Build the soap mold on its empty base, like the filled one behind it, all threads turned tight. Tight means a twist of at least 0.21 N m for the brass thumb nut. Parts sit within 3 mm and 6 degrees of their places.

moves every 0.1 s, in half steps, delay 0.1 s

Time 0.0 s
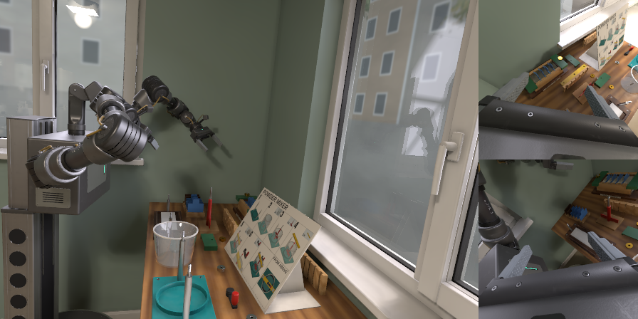C509 R408538560511553584589533468110e426522450 L470551652573559464445518418110e396484629

hold
B500500498
B500500492
B500500483
B500500473
L502498496 B500500465
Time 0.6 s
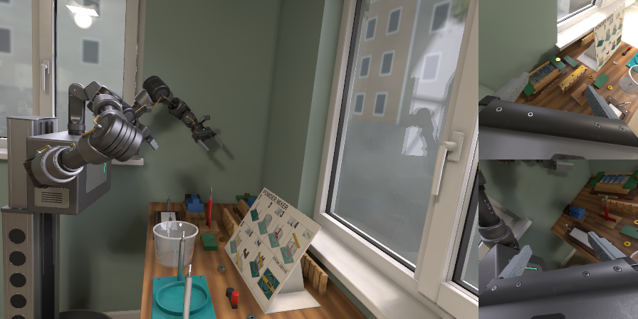C509 R408538557515553584587533464110e422522446 L474551646571558461442518421110e399484626

B500500458
R499500497 L502500496 B500500451
B500500444
L499500497 B500500438
B500500432
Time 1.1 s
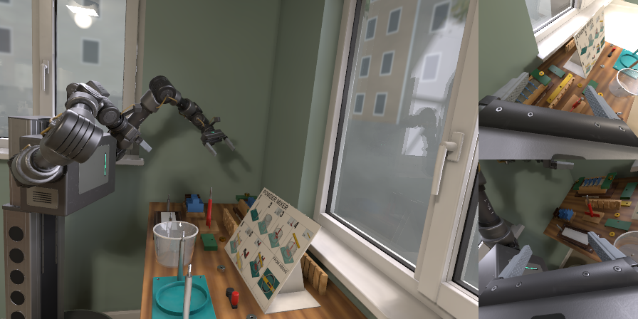C509 R406538542530553579579533448110e399522430 L489551617563559448428518433110e411485611

B500500427
B500500423
B500500420
B500500418
R498500499 B500500415
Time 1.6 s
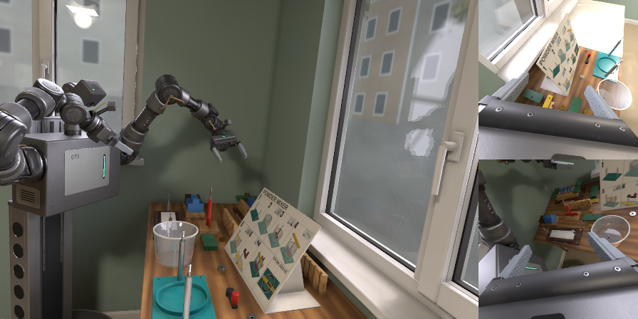C509 R399538520552553568561533428110e360522415 L499551569545559433412518456110e422484585

L499498497 B500500415
B500500416
B500500417
B500500418
B500500421
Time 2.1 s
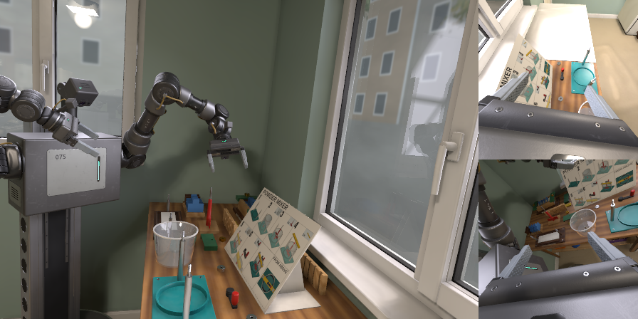C509 R383538500570553549536533413110e314523412 L493551515523559422403518486110e426485554

L499500502 B500500426
B500500430
B500500435
B500500442
L501500503 B500500448
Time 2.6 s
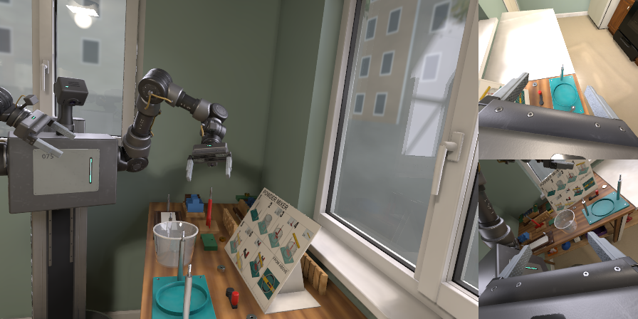C509 R367538488580553530513533406110e278523420 L478551475503559419402518510110e422485530

R502498501 B500500456
B500500464
L503500503 B500500472
B500500480
B500500489
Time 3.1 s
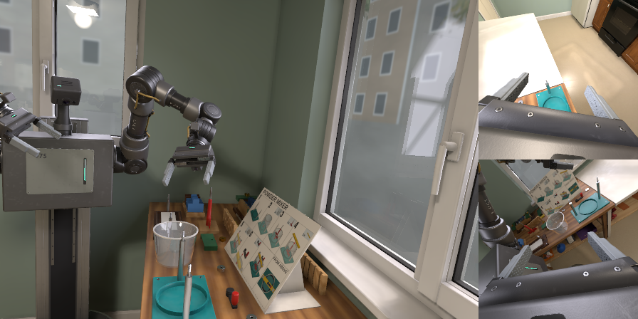C509 R358538483583553519501533405110e261522427 L466551458492559419404518522110e418485518

R502500501 L501500503 B502500496
B508500499
B518500500
B529500500
B539500501
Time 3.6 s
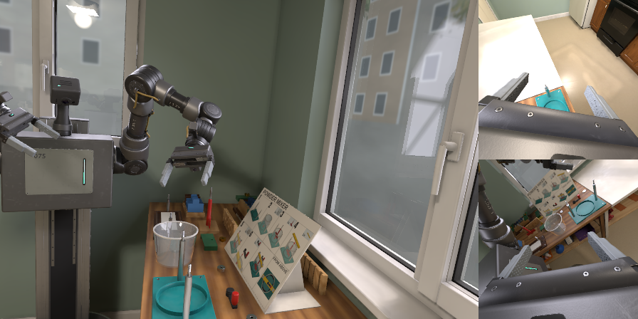C509 R360538478583553518500532405110e263522422 L468550451492558419405519523110e421484512

L503504493 B548500500
B556500500
B561500500
B565500500
B567500500
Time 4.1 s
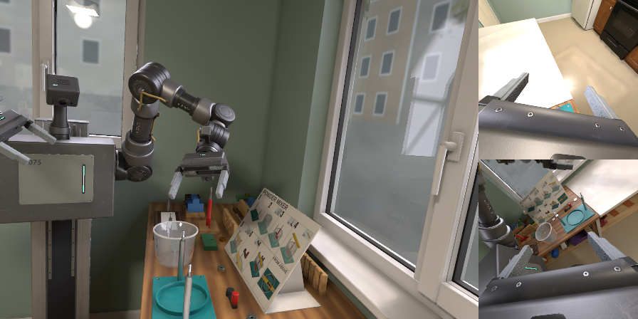C509 R374538450583553519500533405110e277522395 L482551424492559419404518523110e434484485

B569500499
B567500499
B565500499
R499500502 B560500500
B553500500
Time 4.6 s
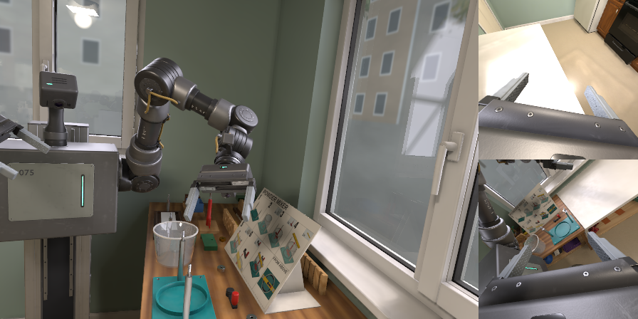C509 R389538418583553519500533406110e292522363 L497551391492559419405518523110e449484453

B544500500
B536500500
B526500500
B515500500
hold
